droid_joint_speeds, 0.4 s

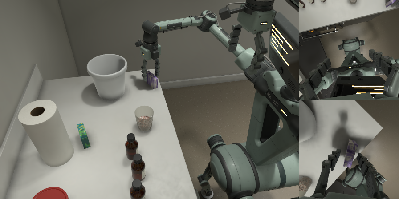R joints 130 57 -118 88 -70 98 92, 546 -365 62, 0 0 -100, -91 -42 0, 57. L joints 161 14 -105 76 -24 111 -115, 333 4 347, 0 0 -100, 0 -100 0, 116. Torso joints 282. Camera 692 518 710, -11 -73 -67, -99 16 -1

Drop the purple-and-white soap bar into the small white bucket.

[-0.02, 0.02, -0.01, 0.03, -0.02, -0.03, 0.01, 0.51, 0.00, 0.00, 0.00, 0.00, 0.00, 0.00, 0.00, 0.00, 0.000]
